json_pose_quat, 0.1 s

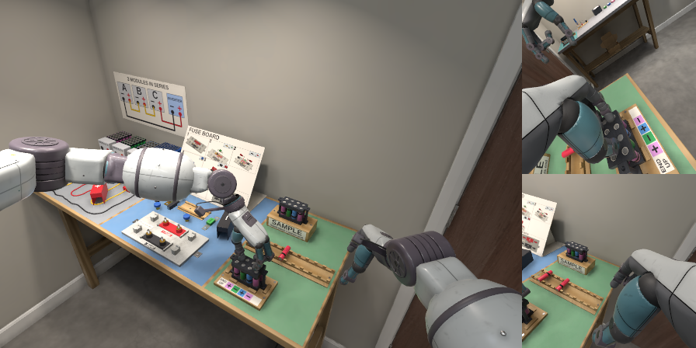R 715 -226 1069, 3 38 -92, 98 15 9, 56, tips 21 5 153, 21 110 155, 9 54 93. L 665 42 961, 0 0 -100, -1 100 0, 26, tips 21 -31 152, 30 -83 154, 6 -72 139. Base. Camera 144 -287 1622, 75 44 -50, 52 -85 4
{"right": {"position": [0.715, -0.226, 1.069], "rotation": [0.116, -0.633, -0.749, -0.157], "gripper": 0.056, "thumb": [0.021, 0.005, 0.153], "index": [0.021, 0.110, 0.155], "middle": [0.009, 0.054, 0.093]}, "left": {"position": [0.665, 0.042, 0.961], "rotation": [0.002, 0.006, -1.000, 0.000], "gripper": 0.026, "thumb": [0.021, -0.031, 0.152], "index": [0.030, -0.083, 0.154], "middle": [0.006, -0.072, 0.139]}, "base": [0.000, 0.000, 0.000]}

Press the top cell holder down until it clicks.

{"right": {"position": [0.717, -0.226, 1.070], "index": [0.021, 0.109, 0.154], "middle": [0.009, 0.054, 0.092]}, "left": {"position": [0.664, 0.044, 0.952], "rotation": [0.005, 0.005, -1.000, 0.006], "gripper": 0.031, "thumb": [0.022, -0.028, 0.153], "index": [0.030, -0.084, 0.155], "middle": [0.006, -0.074, 0.142]}}
